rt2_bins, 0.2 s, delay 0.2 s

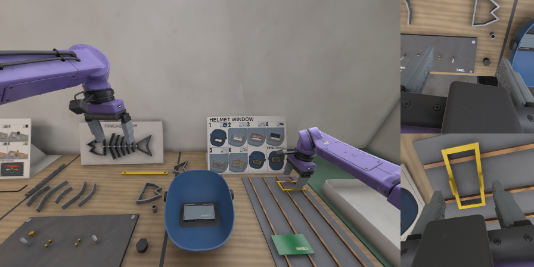R 613 -356 50, 0 0 -100, -99 -14 0, 70. L 485 324 294, 0 0 -100, 0 -100 0, 94. Base. Camera 141 10 512, 88 9 -47, 11 -99 0

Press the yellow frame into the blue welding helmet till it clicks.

0 128 126 120 128 128 128 64 128 128 128 128 128 128 0 128 128 128
